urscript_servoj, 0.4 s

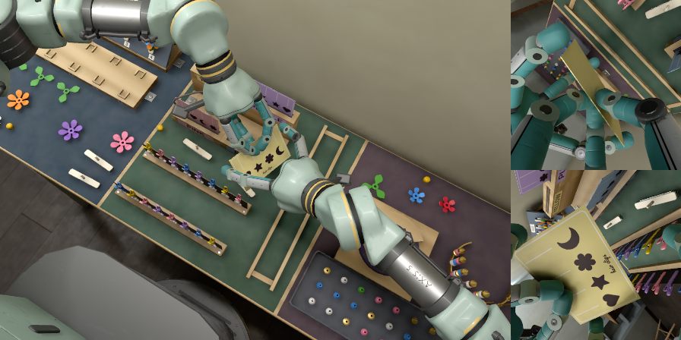R joints 77 46 -88 120 -118 45 54, 481 -33 197, 26 71 -65, -92 -1 -38, 135, tips 0 -76 146, 65 37 147, -65 38 146. L joints 89 28 -90 90 -84 78 105, 492 -4 232, -20 -57 -80, 25 76 -60, 0, tips 0 8 147, 5 -4 147, -7 -5 146. Torso joints 409. Base. Camera 224 -139 897, 32 16 -93, 51 -86 3
servoj([1.3422, 0.8038, -1.5394, 2.0870, -2.0575, 0.7795, 0.9441]) # right
rq_move(13) # right
set_thumb([0.000, -0.076, 0.146]) # right
set_index([0.065, 0.037, 0.147]) # right
set_middle([-0.065, 0.038, 0.146]) # right
servoj([1.5524, 0.4871, -1.5641, 1.5680, -1.4650, 1.3600, 1.8265]) # left
rq_move(255) # left
set_thumb([0.000, 0.008, 0.147]) # left
set_index([0.005, -0.004, 0.147]) # left
set_middle([-0.007, -0.005, 0.146]) # left
set_torso([0.409])
set_base([0.000, 0.000, 0.0000])

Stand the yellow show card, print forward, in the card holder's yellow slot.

servoj([1.3814, 0.8675, -1.5061, 2.2426, -2.1825, 0.9251, 1.1812]) # right
rq_move(12) # right
set_middle([-0.066, 0.038, 0.146]) # right
servoj([1.5559, 0.4854, -1.5668, 1.5620, -1.4650, 1.3679, 1.8112]) # left
set_thumb([0.000, -0.001, 0.142]) # left
set_index([-0.004, 0.005, 0.141]) # left
set_middle([0.002, 0.001, 0.140]) # left
set_base([0.000, 0.000, -0.0001])
